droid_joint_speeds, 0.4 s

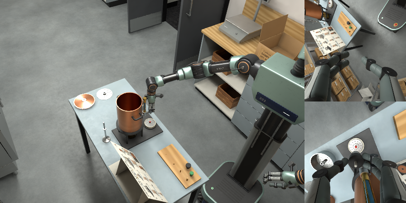R joints 8 55 52 57 -76 -86, 372 -679 979, 0 0 -100, 58 82 0, 33, tips 0 -25 145, 12 24 147, -12 25 147. L joints 5 36 131 69 -97 -23, 419 193 1208, 22 -53 -82, -42 70 -57, 28, tips 0 23 145, 12 -22 147, -12 -22 146. Torso joints 932. Base. Camera 1246 203 2363, -49 -48 -73, -73 68 3

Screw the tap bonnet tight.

[0.01, -0.01, 0.00, -0.01, -0.01, -2.03, 0.74, 0.000, 0.008, 0.000, 0.000, -0.008, 0.001, 0.000, -0.012, 0.000, 0.00, 0.00, 0.00, 0.00, 0.00, 0.00, 0.77, 0.000, 0.000, 0.000, 0.000, 0.000, 0.000, 0.000, 0.000, 0.000, 0.000, 0.000, 0.000, 0.000]
